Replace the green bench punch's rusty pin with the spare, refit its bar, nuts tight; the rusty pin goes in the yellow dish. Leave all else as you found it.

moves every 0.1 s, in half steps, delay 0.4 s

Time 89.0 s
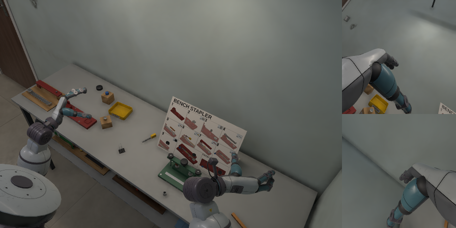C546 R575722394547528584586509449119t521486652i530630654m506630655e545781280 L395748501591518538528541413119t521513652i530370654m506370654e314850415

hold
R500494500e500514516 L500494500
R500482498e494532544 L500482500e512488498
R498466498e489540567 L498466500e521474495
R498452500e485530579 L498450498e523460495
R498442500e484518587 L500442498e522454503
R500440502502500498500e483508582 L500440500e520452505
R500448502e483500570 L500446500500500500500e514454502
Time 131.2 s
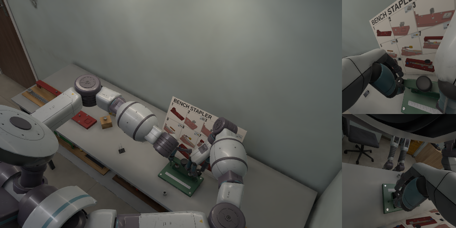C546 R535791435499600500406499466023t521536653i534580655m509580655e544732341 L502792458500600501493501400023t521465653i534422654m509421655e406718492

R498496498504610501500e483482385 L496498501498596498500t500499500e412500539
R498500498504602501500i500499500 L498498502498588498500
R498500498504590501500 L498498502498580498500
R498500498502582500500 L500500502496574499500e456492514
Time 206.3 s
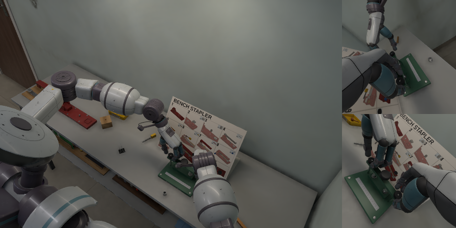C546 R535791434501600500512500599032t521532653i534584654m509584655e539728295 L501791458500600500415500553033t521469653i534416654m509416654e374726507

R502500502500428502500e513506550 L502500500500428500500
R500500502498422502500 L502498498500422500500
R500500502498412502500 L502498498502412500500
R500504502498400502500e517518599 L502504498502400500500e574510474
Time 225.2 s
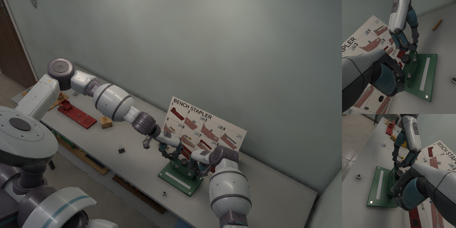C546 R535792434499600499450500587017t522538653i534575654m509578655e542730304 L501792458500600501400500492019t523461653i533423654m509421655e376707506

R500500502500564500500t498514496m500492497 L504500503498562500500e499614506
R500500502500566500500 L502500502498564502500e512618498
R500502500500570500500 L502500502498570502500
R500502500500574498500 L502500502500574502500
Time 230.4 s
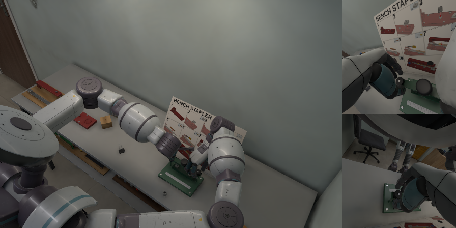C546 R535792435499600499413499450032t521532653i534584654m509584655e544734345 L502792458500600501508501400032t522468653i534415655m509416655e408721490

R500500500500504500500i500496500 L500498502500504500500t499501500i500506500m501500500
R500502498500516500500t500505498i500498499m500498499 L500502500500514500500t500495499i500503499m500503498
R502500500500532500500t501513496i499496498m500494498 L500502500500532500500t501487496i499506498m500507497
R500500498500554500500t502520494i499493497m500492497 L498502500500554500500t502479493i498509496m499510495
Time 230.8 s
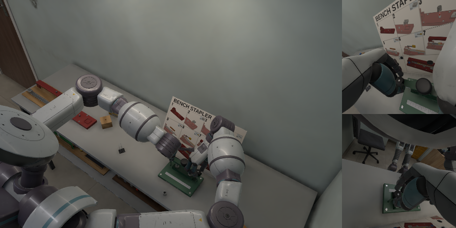C546 R535791436499600499413499451024t521537654i534580655m509583654e544734345 L502792458500600501507501400021t522463653i534421655m509421655e409717490

R498500498500574500500t503516496i499493498e503502430 L498500500500574500500t501486496i499506498m500507497
R498498498502586500500t503512497i499494498m500498499 L498500500500586500500t501485496
R496498497502590500500t504514496i498493498m500498499e500492407 L498500502500590500500t501484495i499507498m500508497
R496498497502590500500t505517495i498492498m499497499 L498500502498592500500t501481494i498508497
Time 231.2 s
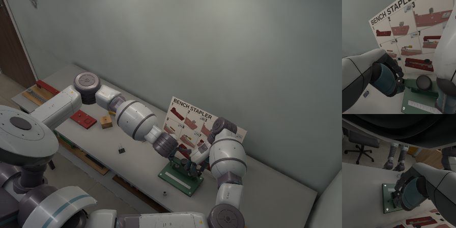C546 R535792436499600499406499465020t520539653i534579654m509580653e544734343 L502792458500600501492501400018t522462653i534424655m509422654e407715491

R496500499502590500500t505519495m499496499 L498500502498592500500i498509497m499509497
R496500499502592500500t505520494i498491498m500495499 L498500502498590498500t501481494e421502534
R496498499502592500500m500496499e486480407 L498500502498590498500
R496498499504584501500 L498500502496584499500
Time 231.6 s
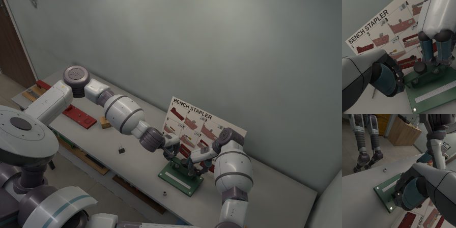C546 R536792435500600499403500523018t520539653i534578654m509578653e545734328 L501792458499600502438501421018t522461653i534424654m509423654e394712499

R496500501504576501500t506520494 L497500504496576499500
R496502501502570500500 L499502504496570499500
R496500501502566500500 L499500504498564500500
R496500503502562498500 L499500504498562500500
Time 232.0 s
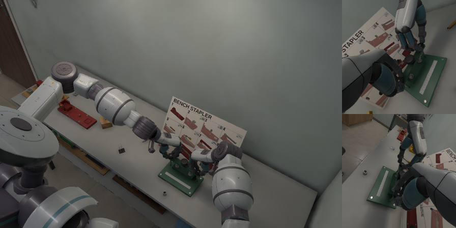C546 R535791435500600499435501576017t519540653i534578654m509577653e543732310 L501792458500600502404501473017t522461653i534424654m508423654e379711505

R497500504502560498500 L502500502498560500500
R497502504502562500500t510520494i498490497e496490483 L502500502498562500500e504576503
R496502503502566500500 L502500500498564500500e512616498
R496502503500570498500t512520494e501506504 L502502502498568502500e524624489
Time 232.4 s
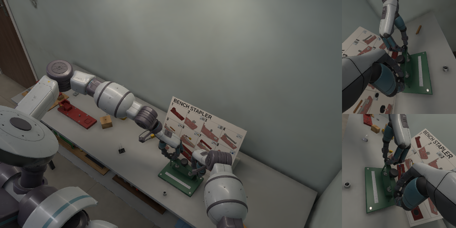C546 R535791434500600500477500597017t517540652i534578654m508577653e540729299 L501792458500600501402500521017t523460653i534424654m508423654e373710507

R497506504498576498500t510518494i499492497 L502502500500574502500
R500512502498580498500t502509497i500498499m500497499 L502502500500580502500t498482494m501509496
R500512502500586498500 L502500500500586502500
R500512502500590498500t503510497 L502502500500590502500e586514461
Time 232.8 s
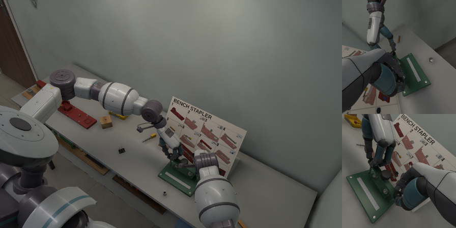C546 R535790435500600501521499598013t519542652i533575654m508577653e539727295 L501792458501600500420501560017t523461653i534424654m508423654e373724508

R502512502498592498500t504510497i499498500m500496498 L502502498502590502500
R502510502496588497500i499498499e517518597 L502500498502588502500e591488454
R500512502496576497500e514514591 L502500498501576504500e581476456
R500510502496558497500 L502500498501558504500
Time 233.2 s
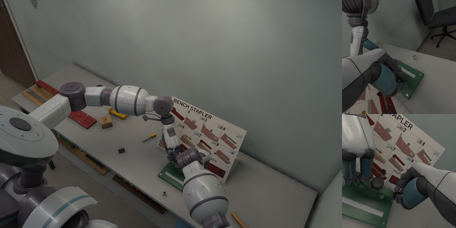C546 R534790435500600501570499572005t518549650i533572652m509578653e541730300 L501792459501600499465502594017t523461653i534424654m508423654e383738503

R500510500496534497500 L500500498504534503500
hold
hold
Lt496481494m500507497
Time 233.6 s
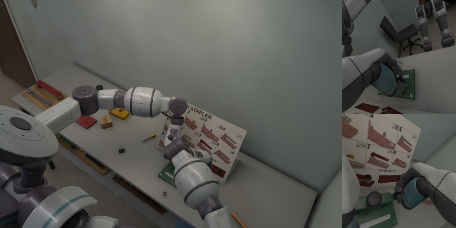C546 R534790435500600501597500523005t515550650i533572652m509578653e544733316 L501792459501600498520502598017t524461653i534424654m509424654e400737495

hold
Rt508507498i500499500m500497499 Lt498490498i499504499m500504499
Rt507497501i500504501m500501500 L500500498500500502500t501500500i500501500m500501500
R502508500500498500500t507486503i501510502m500506501 L500500498500498502500t500501500i500499500m500499500
R502508500500494502500t506482504i501512503m500507502 L500500500500494502500
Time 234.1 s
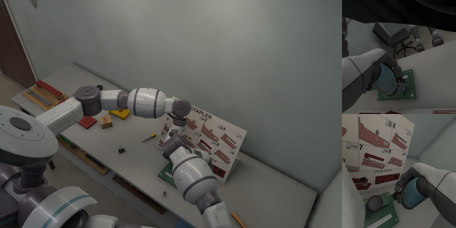C546 R534790435501600500599499514005t515550650i533572652m509577653e544734322 L501792458501600499529501596017t524462653i534424654m508424654e404735492

R500508500500482502500t504480504i501510502 L500500502502482500500t499500500i500498500m500498500e482496512
R498508500500462500500t503482503i500504501 L500498502502462500500
R500500498500436500500t501494501i500501500 L498498502500436500500t499504499i500494500m500494500e436500538
R500498498500412500500t499501500 L498498500498412500500t498504500i500493500m500493500
R500496498502400500500 L498498500498400498500t498503500i500494500m501495500e400494551
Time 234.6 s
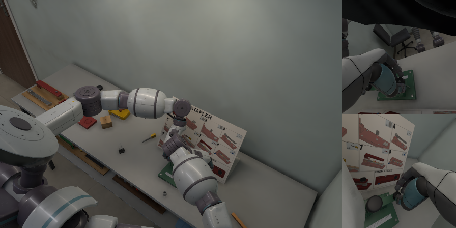C546 R535790435501600501599499516017t520544651i534581654m509582654e544734321 L501792458500600499527501596021t525465653i534423654m508423654e404736493

R500498498504402501500t499503499 L498500500498404498500t498501500i500498500
R503500496504410503500 L498500500499410496500e416470537
R504502499502422502500 L498502500499422496500t499500500
R506502501502436502500 L500500500499436496500
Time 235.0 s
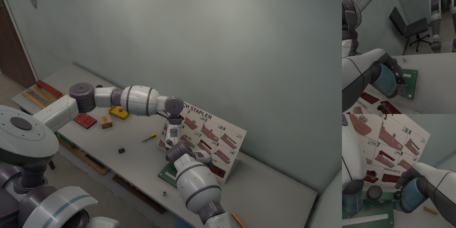C546 R534791435501600499585500553035t522528654i534585655m509584655e543732310 L501792458499600500488500599029t524467653i534418654m508418654e393735499

R502502500504462503500 L500502500498462498500
L500502500
hold
R502500500500500500500
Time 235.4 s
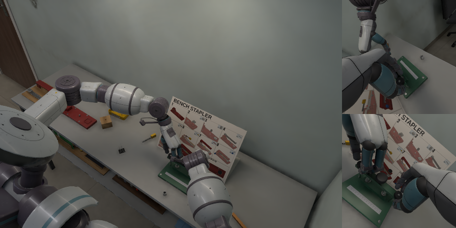C546 R534791435501600500537500593032t521531653i534585655m509584655e540730296 L501791458500600500432500573032t522468653i534416654m509416654e377730506

hold
Rt500502500i500496500m500496500 Lt500497500i500503500m500503500
Rt500504500i500495500m500495500 Lt500495500i500504500m500505500
Ri500495500m500495500 Li500504500
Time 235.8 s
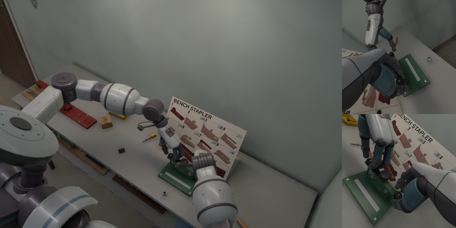C546 R535791435500600501521499598032t521531653i534585655m509584655e539729295 L501792458501600500420501561032t522468653i534416654m509416654e374728507

R498500500500502500500t500504500i500494500m500495500 L500500500500502500500t499496500i500505500m500505500
Rt500503500i500495500m500495500 Lt499496500i500504500m500505500
R500500500500504500500t500504500i500494500m500499500 L500500500500504500500t500501500i500505500m499500500
R500502500500512500500t499500500i500499500m500499499e501494506 L500500500500512500500i500505500m500499500
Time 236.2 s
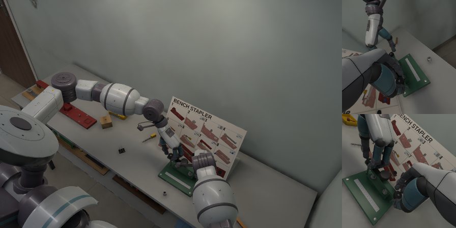C546 R535791435500600501521499598026t522534653i534581655m509580655e539729295 L501792458501600500421501561026t522465653i534419654m509419654e374728507

R500502500500528500500t500508498i499496498m500495498 L500502502500528500500t500494499i499502500m500503499e517514494
R500502500498548500500t501514496i498493497m500492497 L500502502500548502500t501486497i499504498m500508498
R500502500498568500500t502514496 L502502502500566502500t501482495i499506497m499510496
R500502500498580498500t503513497m500491497 L502502500500578502500t500482495i499508497m499510496e566528471
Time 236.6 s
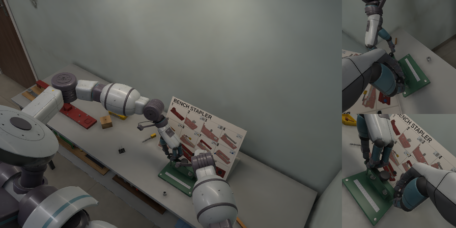C546 R535791435500600501524499597021t522536653i534576655m509578655e539729295 L501792458501600500422501563022t522464654i534423655m509421655e374728507

R500500502500584498500t505515496i499492498m499490496 L502502500502584500500t499481494i498509497m499511496
R500500500498584498500t507517495i498492497m499489495 L502500498502584500500t497481494i498510497m500510496
R500502500498584498500t509518495i498492497m499489495e516516589 L500502498502584502500e584500457
R500502500496576497500t509518495i498492497 L500502498501576504500t495482494
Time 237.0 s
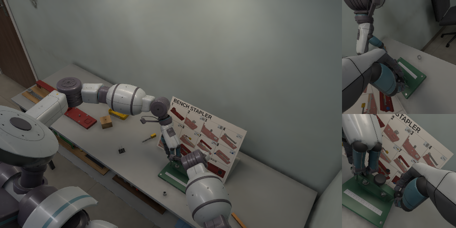C546 R535791435500600501557500582018t518538652i534575654m509578655e540730298 L501792458501600499449501586018t525461653i534424654m509423654e380733505

R498504500496562497500 L500502498501564504500
R498506500498542500500t507514497i499495499m500492497 L500502498502542502500t494481494m501508497
R498510500498520500500t501506498m500493497 L500502498502520502500
Lt491480493
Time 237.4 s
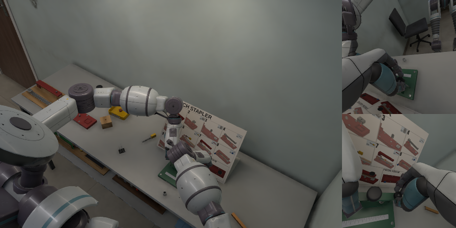C546 R535791435500600501593499538015t518539652i534573654m509577654e543733311 L501792459501600498505501600016t526460653i534424654m508424654e395736498

Rt502507498i499497499 L500504498502502500500
hold
Rt502509497m499492497 Lt492480493i499505498
Lt494485495i500503499m500506498
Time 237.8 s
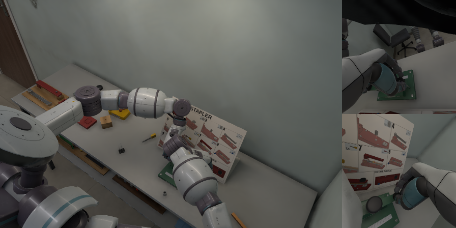C546 R535790435501600502599499514005t521547650i533570653m509575654e544735321 L501792458500600498529502596016t527461653i533426654m509425654e404735493

R498510500t502503499i500501500m500496498 L502508498t499497499i500501500m500502499
Rt501493501i500508501m501503499 L502510500500498502500t504507502i500497501m500499500
Rt501486503i501513502m501508501 L502510500500496502500t504508502i500496501
R500508500t501483503i501514502m500509501 L502510502500490502500m500498500e491498505
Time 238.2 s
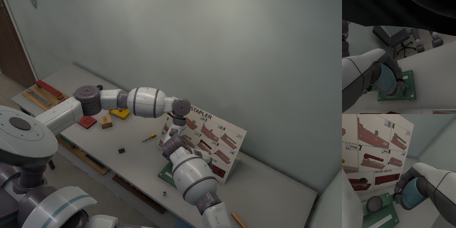C546 R535790435502600501599498514005t520547650i533570653m509575654e544735322 L501791458501600499529501596007t522455651i533429652m509425654e404735493

R500508500498498502500t500482503i501511501 L501510504500470500500t502508502i500497500m500498500e471500518
R500504502498496502500i500503500 L499510506500448500500t502510502i500496500m500496500e447504531
R500500502498494500500t500499500 L497510506500420500500t501515502i500493500m500493500e419508546
R500496502500492500500 L495508505500400500500t500517502i501493501e400502553
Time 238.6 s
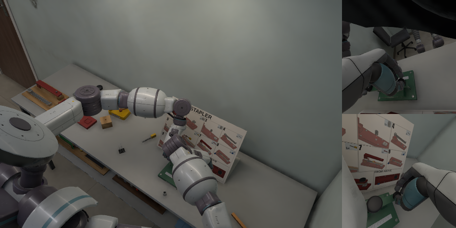C546 R535790435501600501599498514017t521542651i533579654m509580654e544735322 L501790458500600499528501596010t524456651i533427653m509424654e404735492

R500498502500492500500t500503500 L496506503498394498500t498514501i501494501e392492552
R500496500500492500500 L498496500499398496500t497502501m500498501
R498500498500494500500 L498498498499410496500t498497500e423462532
R500502498500494500500 L500500498497420496500t499494500
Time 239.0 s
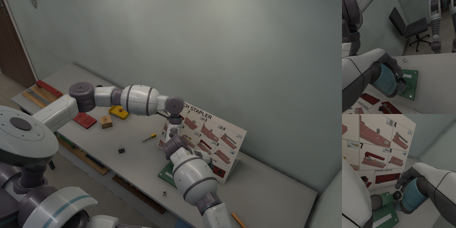C546 R535791435501600500599499517035t521529653i534585654m509585655e544735321 L501791458500600500488500599026t525466653i533421653m509419654e396734498

R500502500500494500500 L500498500499428496500
R500502500500494500500 L500500500498430498500e470440510
R500500500 L498498498498434498500e481452506
R500500500500496500500 L499498496498436498500e485500504
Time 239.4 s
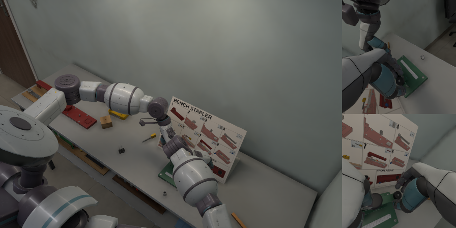C546 R534790435501600500598499521033t521531653i534584654m509585655e544735320 L501791458500600501429499571035t522471654i534417654m509416655e378730506

R500500500500496500500 L499500496500436498500e490554503
R500502502500494500500 L502502498500426498500e498598498
R502502502500494500500 L502502498500418498500e514626486
R502502500500494500500 L502502498502418498500e527616477
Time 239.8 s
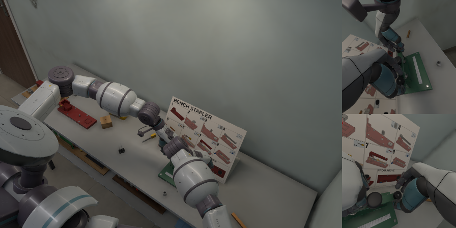C546 R534790435501600500597499525033t521531653i534584654m509585655e544734319 L501791458500600500405500530032t522468654i534416654m509415655e372719508

R502502498500494500500 L502500498502426498500
L502500498502446498500
L502500498502472498500
hold
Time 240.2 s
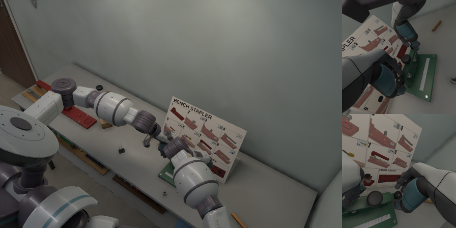C546 R534791435501600500596499529033t521531653i534584654m509585655e544734318 L501792458500600499402500479032t522468654i534416654m509415655e372736507

L500500500
hold
hold
hold
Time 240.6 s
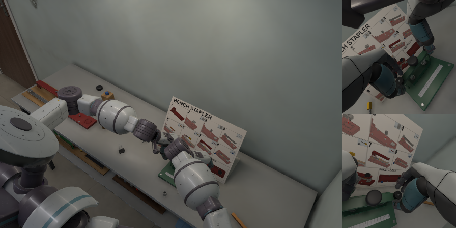C546 R535791435501600500595499531033t521531653i534584654m509585655e544734317 L501792458501600500413501450032t522468654i534416654m509415655e378745504

Lt499496500i500502501m500504500
L500500500500502500500t499494500i500504501m500506500
Li500505500
L500500500500502500500t500495500i500507500m500506500
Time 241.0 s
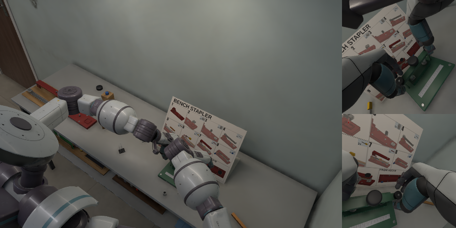C546 R535791435501600500595499531033t521531653i534584654m509585655e544734317 L501792458501600500413501450032t522468654i534416654m509415655e378745504

L500500500500502500500t500499500i500507500m500501500
L500500500500506500500i500506499
L498502500500520500500t500494498i499503498m500504498
L498502500500538500500t501486496i499505498m499508497e474490511
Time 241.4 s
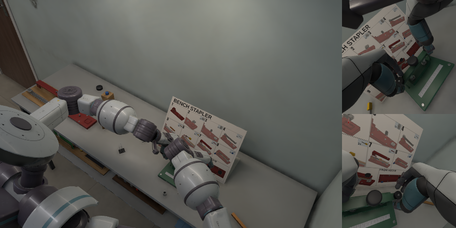C546 R535791435501600500595499531033t521531653i534584654m509585655e544734317 L501792458501600500413501451023t521464654i534421655m509420655e378745504

L498502502500558500500t502481495i498507498m499510497
L498500502500574500500t501481494i499508497m499511496
L500500502500580500500t499480494i498510497m500511496
L500502502498582500500t497479493i498511496e483472510
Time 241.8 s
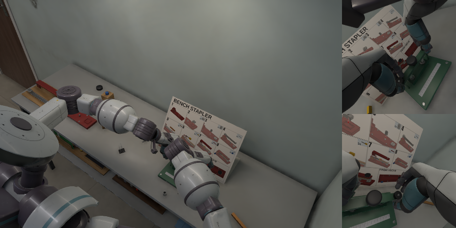C546 R535791435501600500595499531033t521531653i534584654m509585655e544734317 L501792458501600501409501459019t522463653i534424654m509421655e377745504

R500500500 L502500502498580500500
L502500502498578500500
L502500502498578502500t495480494
L502500500498578502500
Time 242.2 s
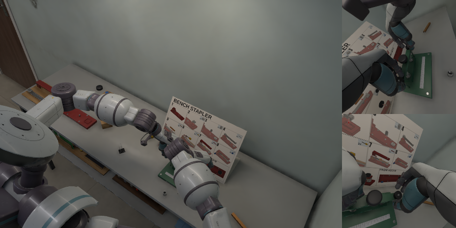C546 R535791435501600500595499531033t521531653i534584654m509585655e544734317 L501792458501600501400500508016t526460653i534425654m508423655e371742507

L502500500500580502500t494480493
L500502498500584500500e564516474
L502500502500586500500t491480493
L504502503500584502500t489481493i499507498e581492466
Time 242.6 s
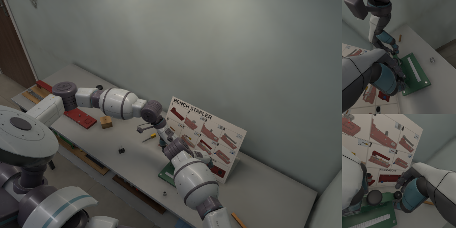C546 R534791435501600500595499531033t521531653i534584654m509585655e544734317 L501792458501600500419500559016t526460653i534424654m508424655e372741507

L506502503500584502500e590482462
L508500503502584502500
L506502499502576502500t488482493m500512495e580480458
L506502499502562502500t486483494
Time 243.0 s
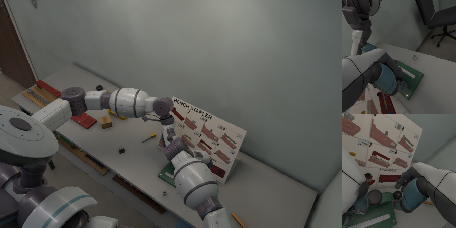C546 R534791435501600500595499531033t521531653i534584654m509585655e544734317 L500792458501600499464501593014t529459653i533427653m509423655e383745502

L508502499502540502500t494483494i499507498m500511495
L508502497502520502500
hold
hold
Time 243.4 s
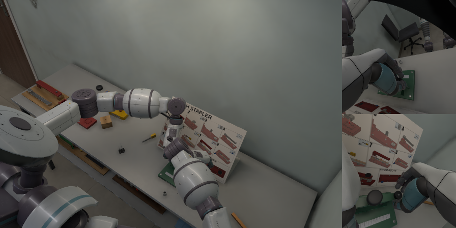C546 R534791435501600500595499531033t521531653i534584654m509585655e544734317 L500792459501600498517501599012t529457652i533429653m509422655e398742495

Rt500499500i500501500m500501500 Lt493485495i499505498
Rt500496500i500504500m500504500 L506504497t496493498i499502499m500505498
Rt500495500i500505500m500505500 Lt500501500i500499500m500500501
Lm500499500
